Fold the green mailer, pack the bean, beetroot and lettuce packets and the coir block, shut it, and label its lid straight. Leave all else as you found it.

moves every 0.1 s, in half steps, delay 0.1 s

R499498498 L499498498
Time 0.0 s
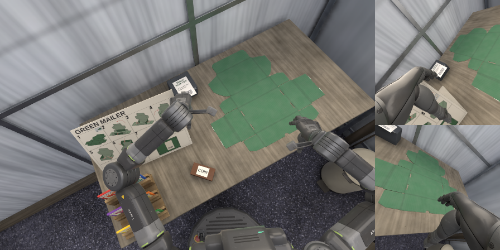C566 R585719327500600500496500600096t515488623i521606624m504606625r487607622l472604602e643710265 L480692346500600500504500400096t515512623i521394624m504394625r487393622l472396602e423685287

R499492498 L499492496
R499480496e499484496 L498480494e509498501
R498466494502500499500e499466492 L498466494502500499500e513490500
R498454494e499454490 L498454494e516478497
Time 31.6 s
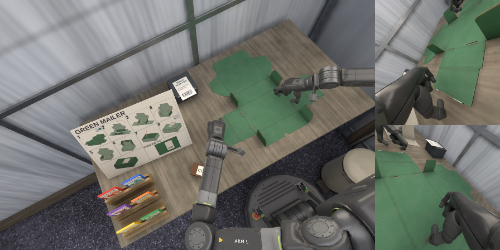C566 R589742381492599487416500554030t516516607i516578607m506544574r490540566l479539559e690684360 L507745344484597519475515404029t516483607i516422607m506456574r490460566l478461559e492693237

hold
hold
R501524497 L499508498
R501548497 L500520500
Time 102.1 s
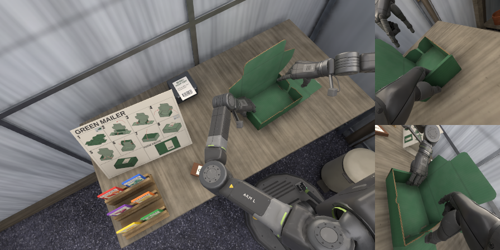C566 R590715387491598520405486527061t515495624i515599625m507544574r490541566l479539560e695665363 L541745364501600500408501461006t515446623i521423625m504427624r488428621l473413610e504687282

R536510528t500509499i500488496 Lt501500500m500501500l500500501
R545514536502502499500t500512493i500488493 Lt500501500i500499500m500499500r500499500l500499500
R545514536t500512486i500489486 L501492497t500502501i500498500m500498500r500498500l500498499
R544514534t501511484i501491486 L499454498t499502500i500497500m500497500r500497500l500497499
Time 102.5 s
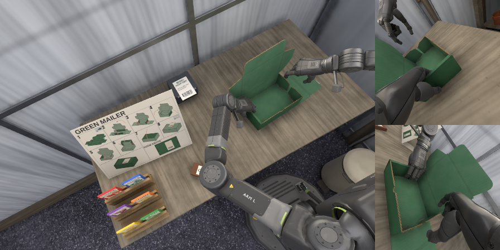C566 R597718393492597521405486527042t515507621i515585620m507544574r490541566l479539560e699665361 L541745364500600500408500461008t516448623i521423625m504426624r488427622l473413610e504687282

R544514534t500504491i500497493 L499412498r500499500l500499500
R544514534502500499500t499502497i500501500e522494489 L501394497500496500500t500506500i500499500r500501500l500501501
R544514534t500504498i500498501m500499499r500500499l500500499 L506406498500492500500t500514501i500502500m500500501r500503500l500501500
R543512535502500499500t501502498i501498497m500499500 L509434501500484500500t500519501i500503500m500502501r500504500l500501500
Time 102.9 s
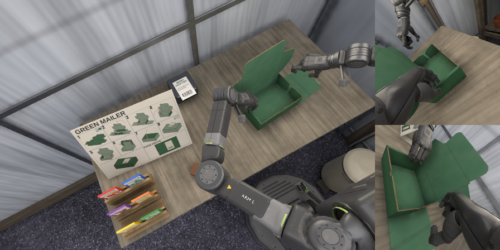C566 R606721400492597521405486527033t515514609i515581611m507544574r490541566l479539560e705665359 L541729364500600500409500459014t515451623i521421625m504423624r488426622l473412609e501681282

R544516534t500502500i500497498 L513464500499474498500t500517501i500505500m500503501r500504500l500501500
R542514533502502499500t500505500i501494498m500500498r500500497l500501498 L515484501499466498500i500505500m500504500r500504500l500502500
R543512535t499500500i500501500m499500500r500499500l500500501 L518492503499462498500i500505500m500504500r500504500l499503500
R543512535t500502499i500498499m500500499r500500499l501500500 L520494502499462498500i500504500m500504500r500504500l499501500e491490490
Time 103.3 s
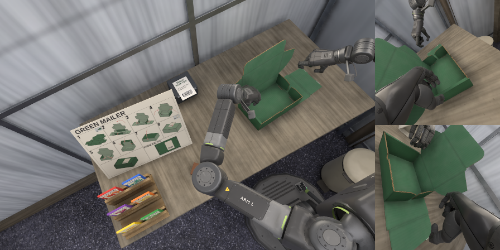C566 R615724408492597522405486528025t516519608i516575609m507543573r490541564l478539558e709665356 L544721365501600500419501442028t515470624i521426625m504427625r488431622l473414609e499678280

R539512531502500499500t500497499i500503499m500500502r500500502l500500501 L520494502499462498500i500504500m500504500l499502500
R525506519 L518494503499462498500i500504500m500504500l500503500
R510500505m500500501l500500501 L518494503499462498500i500505500m500504500l500504500
L518494503499462498500i500505500m500504500l500505500
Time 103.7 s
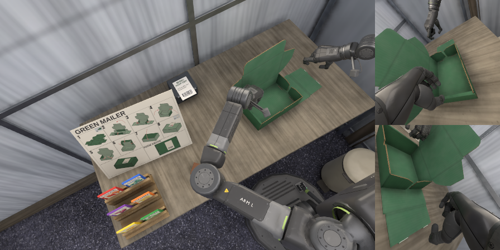C566 R622727414492597523405486528028t516517607i516577608m506543574r490540566l478539559e711666355 L548721366502600500438501422024t515471624i521431625m504432625r488434621l472417609e497676278

L517494501499462498500l500505500
L520494502499462498500l500506500
L520494502499460498500l500506500
L520494502499460498500l500505500
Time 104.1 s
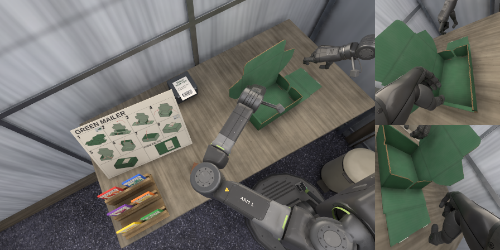C566 R622727414492597523405486528029t516516607i516578608m506543574r490540566l479539560e711666355 L552720367503600500461501408020t515471624i521435625m504435625r488434621l472424609e497675278

L518494503499460498500l500505500
L520496502499462498500l500505500
L520494502499462498500l500505500
L517494501499462498500e519500526
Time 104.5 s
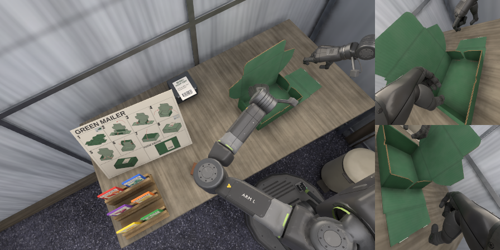C566 R622727414492597523405486528029t516516607i516578608m506543574r490540566l479539560e711666355 L556719368504600501489501401020t515471624i521436625m504435625r488434621l472430609e500676282

L518494503499462498500e519498527
L520494502500462500500
L517494501500464500500
L511494501500476500500
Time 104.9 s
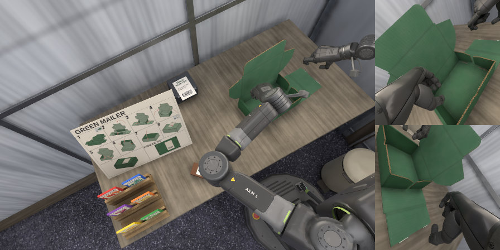C566 R622727414492597523405486528029t516516607i516578608m506543574r490540566l479539560e711666355 L560718369505600502519501402020t515471624i521436625m504435625r488434621l472432609e505677289

hold
hold
hold
hold
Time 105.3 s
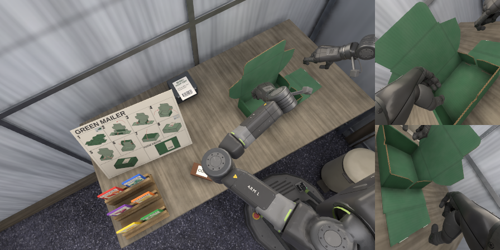C566 R622727414493597523405486528029t516516607i516578608m506543574r490540566l479539560e711666355 L561718369505600502523501403020t515471624i521436625m504435625r488434621l472432609e506677290

R499496498 L499498496
L500498494
R497496499
hold
hold
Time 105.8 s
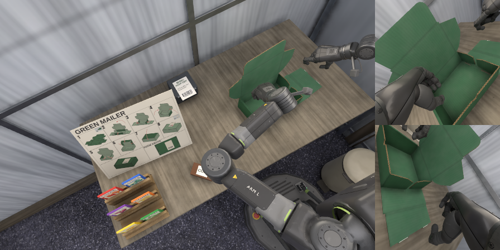C566 R622727414492597523405486528029t516516607i516578608m506543574r490540566l479539560e711666355 L561718369505600502523501403020t515471624i521436625m504435625r488434621l472432609e506677289

hold
Lt499502501i500498501m500501500
Lt499510502i499488503m500507496r500505498l501501499
Lt499524502i497474502m501520476r501518485l504513494
Lt500532500i495468499m502521459r502527463l506525480
Lt501531497i496471496m502512461r502519452l506526463
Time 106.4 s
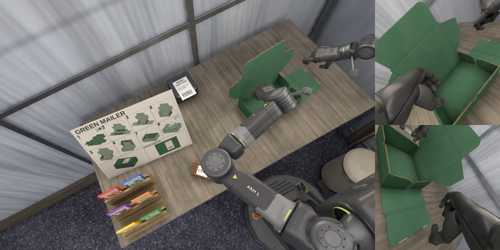C566 R622727414492597523405486528029t516516607i516578608m506543574r490540566l479539560e711666355 L561718368505600502523500403032t514481626i520423628m504445618r488442617l474436608e506677289

Lt501520496m501500477r501507465l501515460
Lm501501491l501503472
Li499497499m500500495r500500496
Lm500500496r500499496l501499495
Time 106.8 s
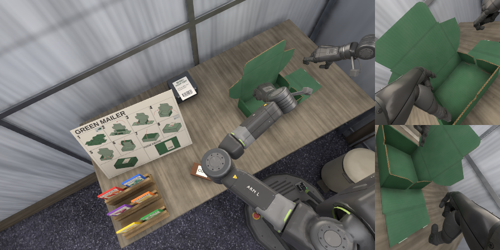C566 R622727414492597523405486528029t516516607i516578608m506543574r490540566l479539560e711666355 L561718368505600502523500403070t515511623i516396624m506456578r490461570l478461564e506677289

Lm500499497
Lr500500498
R501502497 L497508499t500493501i500504501r500500499
R506520500 L496536501
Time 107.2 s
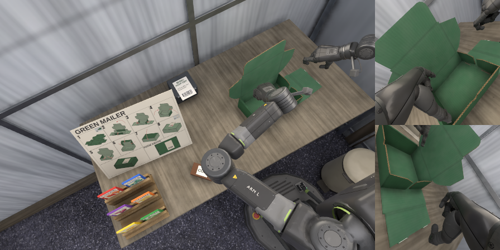C566 R622727414492597523405486528029t516516607i516578608m506543574r490540566l479539560e711666355 L561718369505600502523500403072t515512623i515394624m506456574r490460567l479460559e506677289

R509536503 L497562503i500504501
R510544505 L497572503i500504501
R510542505e494510502 L496572506
R511542503 L495572504
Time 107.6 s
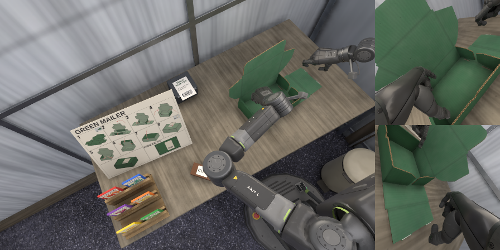C566 R623733415492597523405486528029t516516607i516578608m506543574r490540566l479539560e711669355 L560729370505600501523500403062t515505624i515399625m506456574r490460566l479460559e507683288

R509540503 L497560503e510524497
R509542503 L497534499
R509534503 L497508499
R504518501
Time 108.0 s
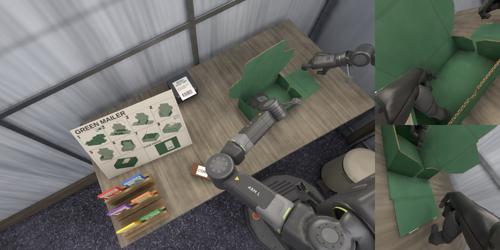C566 R626742416493597523405486528029t516516607i516578608m506543574r490540566l479539560e710672355 L560741371505600501523500403061t515505624i515402626m506456574r490460566l479460559e509688287

hold
R499496496
hold
hold
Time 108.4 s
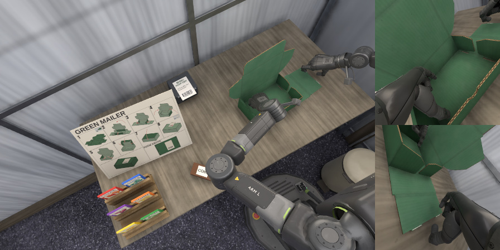C566 R627745417492597523405486528029t516516607i516578608m506543574r490540566l479539560e709673355 L560741371505600502523500403061t515505624i515402626m506456574r490460566l479460559e509688287

hold
R499510498 L502512499
R500522500 L502526499500498500500
R497528499 L501530497
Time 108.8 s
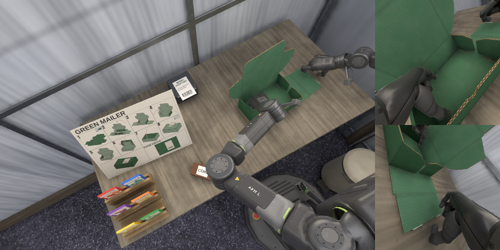C566 R627748417492597523405486528029t516516607i516578608m506543574r490540566l479539560e709674355 L560744371505600502524500403061t515505624i515402626m506456574r490460566l479460559e509689287

R497524499 L499522498
R492514494500498500500 L501516497
R486506490 L499516496
R484504488 Lt500499501
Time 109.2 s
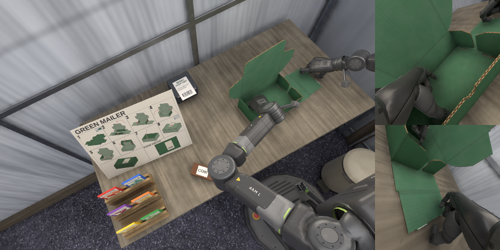C566 R626750417492597523405486527029t514516607i516578608m506543574r490540566l479539560e707676355 L560746371505600502524501403062t515506624i515402626m506456574r490460566l479460559e510691287

R484502490 L499516496
R489494493t502499500 Li501499500
R492482494
R492470494t503499500 Lt501498500i501498499
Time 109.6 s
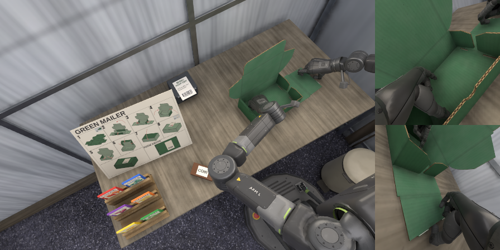C566 R624750415493597523405486527029t515516607i516578608m506543574r490540566l479539560e707676356 L560746371505600502524501403062t514506624i514403626m506456574r490460566l479460559e510691287

R489464493e503478503
R484464490 Lt501496501i501502500
R480464490t504501499 Lt501492501i500506501m500500497r500500497l500500498
R477468486t504502499 Lt501493501i501504501
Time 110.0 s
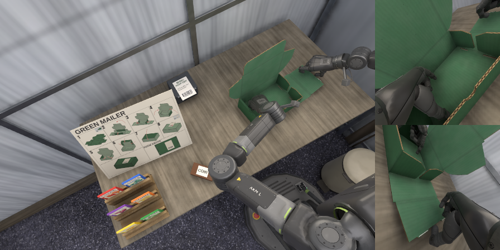C566 R622742414493597523405486527031t514514608i516578608m506543574r490540566l479539560e708671356 L560746371505600502524501403062t514507624i514403625m506456574r490460566l479460559e510691287

R474470483 Lt501495501i501503501m500500497r500500497l500500497
R471472480t505503499 Li501502501m500500498r500499498
R466476479 Lt501496501
R464482480t506503499 Li501501501r500499500l500500501
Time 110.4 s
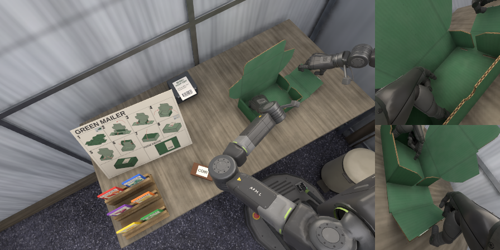C566 R619737412493597523405486527030t513515607i516578608m506543574r490540566l479539560e708669356 L560746371505600502524501403062t514506624i514402625m506456571r490460563l479460556e510691287

R467488481t507502499 Lt501497501m500500501
R485486492 Lr500500501
R509490508t506501499 Li501502500m500500502
R540510527 Lt501494501i501505500m500501500
